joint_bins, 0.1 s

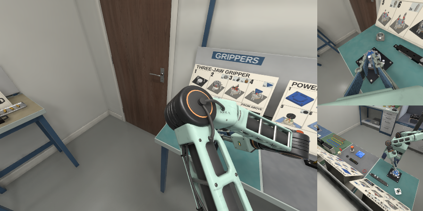R joints -57 55 -85 129 -75 -97 -131, 501 139 122, 40 66 -63, 86 -50 2, 14. Torso joints 333. Base. Camera -5 180 605, 70 41 -59, 51 -86 0

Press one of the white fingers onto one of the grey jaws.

128 128 128 128 128 128 128 0 128 128 128 128
